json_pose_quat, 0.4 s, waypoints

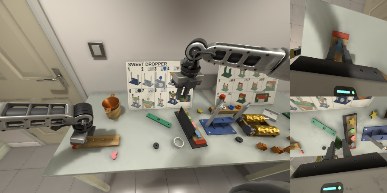R 420 -275 201, 0 0 -100, -3 -100 0, 22. L 411 214 36, 7 36 -93, 98 -19 0, 20. Base. Camera 123 -21 500, 74 -19 -65, -25 -97 0
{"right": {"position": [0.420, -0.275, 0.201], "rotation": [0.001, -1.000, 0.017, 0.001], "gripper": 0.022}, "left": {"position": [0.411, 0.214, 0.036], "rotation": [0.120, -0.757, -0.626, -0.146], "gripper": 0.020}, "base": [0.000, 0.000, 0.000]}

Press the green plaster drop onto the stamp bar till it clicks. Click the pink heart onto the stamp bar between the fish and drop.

{"right": {"position": [0.420, -0.271, 0.201], "gripper": 0.018}, "left": {"position": [0.410, 0.214, 0.039], "rotation": [0.119, -0.757, -0.626, -0.145], "gripper": 0.010}}
